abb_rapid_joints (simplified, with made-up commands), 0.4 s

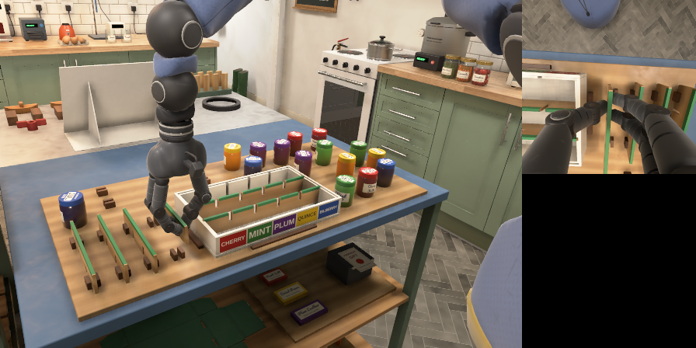R joints -37 118 13 125 -55 3 107, 545 -504 94, 1 0 -100, 85 52 1, 0, tips 0 -11 176, 15 10 177, -15 11 177. Torso joints 712. Base. Camera 424 172 525, -5 -90 -43, -100 3 5
MoveAbsJ [-36.7,118.3,12.9,125.4,-54.9,2.9,107.4], v10, fine, tool0;
g_MoveTo 0.0;
Set_thumb [0.0,-11.3,175.5];
Set_index [15.2,10.5,177.4];
Set_middle [-15.2,10.7,177.5];
Set_torso [712.4];
Set_base [0.0,0.0,0.0];

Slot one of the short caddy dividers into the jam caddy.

MoveAbsJ [-24.1,110.7,6.9,128.6,-63.2,3.0,103.6], v150, fine, tool0;
g_MoveTo 0.3;
Set_thumb [0.0,16.6,159.1];
Set_index [15.2,-12.4,166.4];
Set_middle [-15.2,-11.4,166.4];
Set_base [-0.1,0.0,0.0];
